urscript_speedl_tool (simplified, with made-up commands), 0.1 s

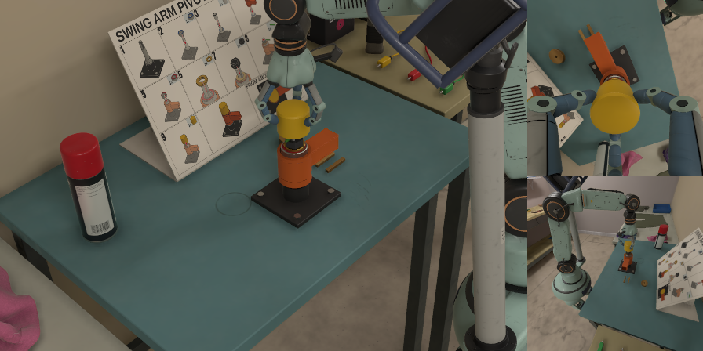R 12 891 1281, 1 100 1, -19 1 -98, 58, tips 0 -37 141, 31 18 140, -32 18 140. Base. Camera 1104, -3 63 78, 100 5 0

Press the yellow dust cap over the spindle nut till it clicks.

speedl(in_tool([-0.003, 0.001, 0.073, 0.00, 0.00, 0.00]), a=5)
rq_move(178)
set_thumb([0.000, 0.000, 0.000])
set_index([0.000, 0.000, 0.000])
set_middle([0.000, 0.000, 0.000])
set_base([0.000, 0.000, 0.00])
